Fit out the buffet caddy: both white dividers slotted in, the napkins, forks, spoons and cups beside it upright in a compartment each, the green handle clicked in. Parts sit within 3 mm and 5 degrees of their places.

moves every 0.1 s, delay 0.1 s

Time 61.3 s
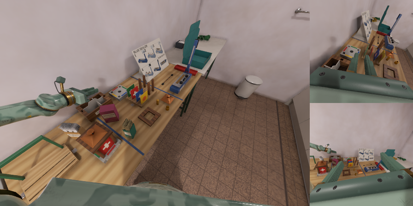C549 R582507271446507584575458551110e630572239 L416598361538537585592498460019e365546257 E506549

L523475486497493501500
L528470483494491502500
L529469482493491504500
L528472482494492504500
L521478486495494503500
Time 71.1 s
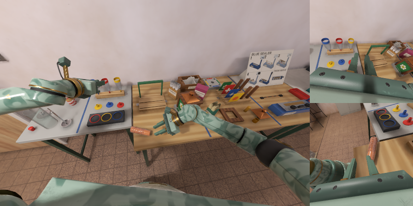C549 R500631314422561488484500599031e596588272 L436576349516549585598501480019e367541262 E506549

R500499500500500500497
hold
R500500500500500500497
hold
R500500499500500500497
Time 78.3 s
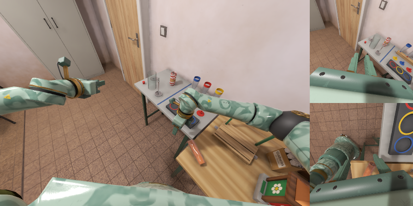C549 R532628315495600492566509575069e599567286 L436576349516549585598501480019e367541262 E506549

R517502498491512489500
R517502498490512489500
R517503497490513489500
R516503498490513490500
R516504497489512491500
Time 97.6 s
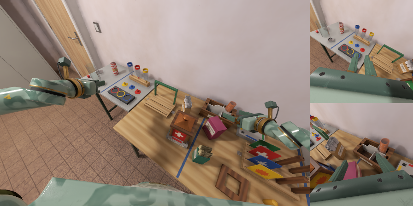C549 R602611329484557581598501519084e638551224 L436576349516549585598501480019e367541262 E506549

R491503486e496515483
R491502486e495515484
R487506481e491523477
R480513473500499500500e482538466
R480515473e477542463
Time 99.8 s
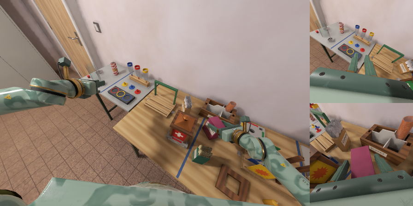C549 R587630326482557580598500521076e617591211 L436576349516549585598501480019e367541262 E506549

R500502501
hold
R500500500500500500475
hold
R500499500
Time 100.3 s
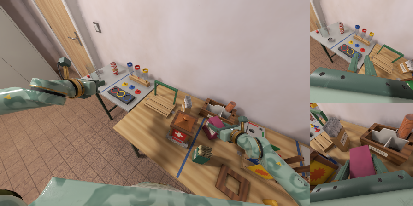C549 R587632327482557581598500521054e616592212 L436576349516549585598501480019e367541262 E506549

hold
hold
R500499500500500500496
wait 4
R501500499
hold
hold
R500499500
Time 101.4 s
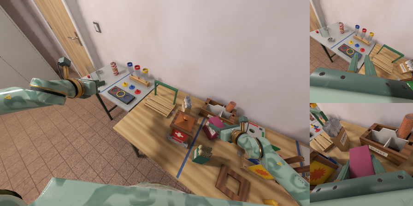C549 R587632326482557580598500521053e616592212 L436576349516549585598501480019e367541262 E506549

hold
R500497500
R500490499
R500480500
R501469502500498500500
R501460505501494500500
R502453508500490500500
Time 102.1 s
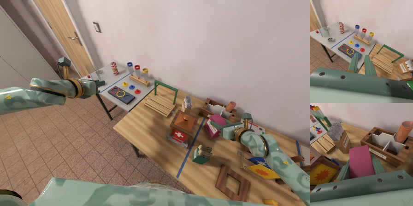C549 R588624327482557580598500522053e619589213 L436576349516549585598501480019e367541262 E506549

R502450511500487500500
R504450516500484500500
R506455520500483500500
R510466526500482500500
R512477531501481500500
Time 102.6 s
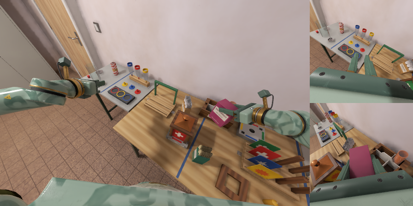C549 R589599333463557573589500545053e633567225 L436576349516549586598501480019e367541262 E506549

R513488535501481501500
R513496536500481500500
R512499535501482500500
R511499531501484499500
R509499524501487499500
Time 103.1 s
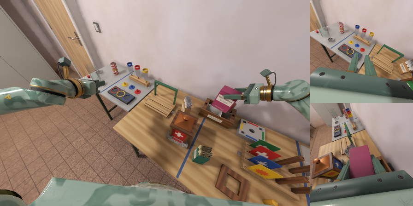C549 R595593351440556557569501573053e628570247 L436576349516549585598501480019e367541262 E506549

R507499516500492499500
R504499508500496499500
hold
hold
hold
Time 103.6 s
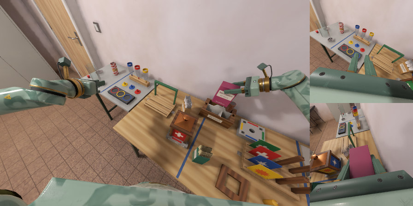C549 R598593359433556548558500582053e623567261 L436576349516549585598501480019e367541262 E506549

hold
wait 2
R500509499500500501500
R499519500500500502500
R499528500
R500532500
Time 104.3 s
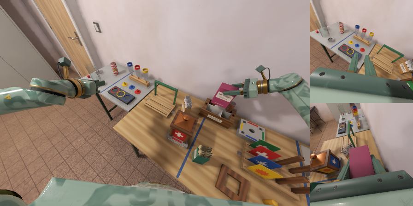C549 R598597359432555548558500581053e622569261 L436576349516549585598501480019e367541262 E506549

R500533499
R500532499
R500529499
R500527499
R500526500
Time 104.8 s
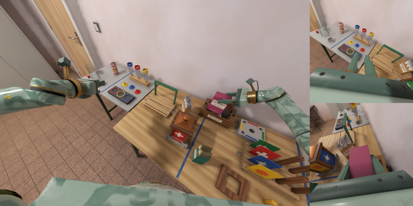C549 R598613359432555548558501581053e618575262 L436576349516549585598501480019e367541262 E506549

R500525500
R500521500
R500516499
R500511499
R500508500
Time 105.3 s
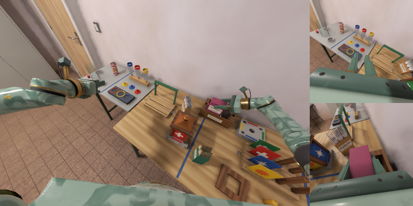C549 R598626359432555548558501581053e613578265 L436576349516549585598501480019e367541262 E506549

R500504500
R500501500
hold
hold
R500499500500501500513
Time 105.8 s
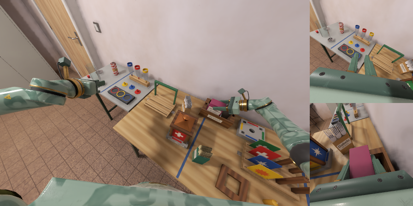C549 R598628359432555548558501581053e612579266 L436576349516549585598501480019e367541262 E506549

hold
R500499499500500500500
hold
hold
hold
R500491500
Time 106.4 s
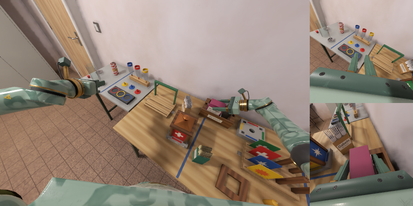C549 R598628359432555549559501581066e612579266 L436576349516549585598501480019e367541262 E506549

R500480499
R499471497
R497467492500499500500
R492468478500497500500e519496473
R487471464500495500504e523497462
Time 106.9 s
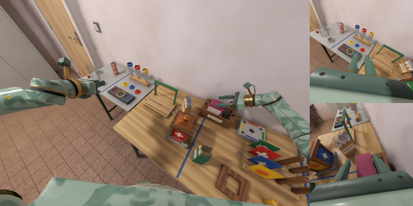C549 R597616357432556548558500581066e618576261 L436576349516549585598501480019e367541262 E506549

R483477455500494500500e523495457
R481484451500493500500
R481490449500493500500
R481494448499493500500
R480497447499493500500
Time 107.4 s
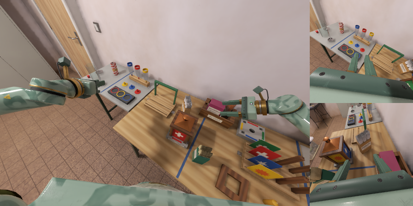C549 R588607333429557541549499587070e629572240 L436576349516549585598501480019e367541262 E506549

R480499447499493500500
R481501448500493500500
R482502449500494499500
R485503457500494499500
R487503466500494500500e509450500
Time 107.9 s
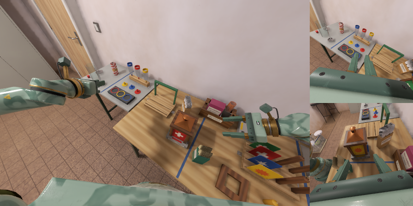C549 R578607306426559533540499592070e637557222 L436576349516549585598501480019e367541262 E506549

R489503471500495501500e507439517
R489505470499496500500
R489508465499497499500
R488509463500496499500
R490508470500496500500
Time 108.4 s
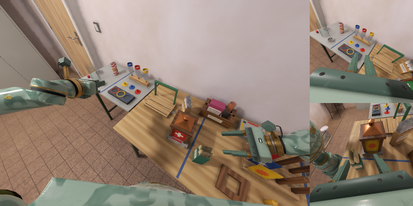C549 R572610289424559527533499594070e639532225 L436577349516549585598501480019e367541262 E506549

R493506481
R497503491499499500500
hold
hold
hold
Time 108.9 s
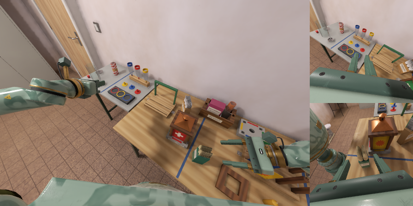C549 R570613282424560524530499595070e638529225 L436576349516549585598501480019e367541262 E506549

hold
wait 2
R493502502
R485505505
R481506506
R480507506500499501500
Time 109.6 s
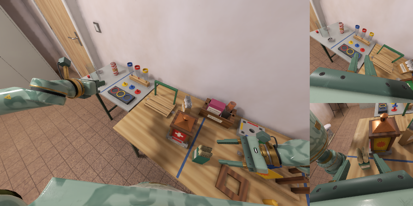C549 R566614284423560524530500596070e639533225 L436577349516549585598501480019e367541262 E506549

R483509506500500501500
R487513506500502499500
R487513505501501499492
R489512504
R493509502
